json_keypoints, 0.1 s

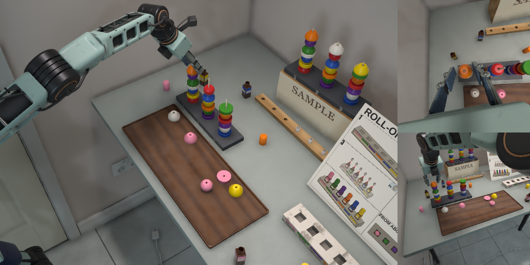R 841 157 177, 49 5 -87, 11 -99 0, 50. Camera 197 -749 1091, 39 53 -75, 80 -60 -1
{"arm": {"points": [782.2, 150.3, 280.8, 837.6, 191.6, 176.7, 845.4, 122.1, 176.8]}}

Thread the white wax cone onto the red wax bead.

{"arm": {"points": [782.2, 150.2, 304.2, 837.0, 190.8, 199.4, 844.8, 121.3, 200.0]}}
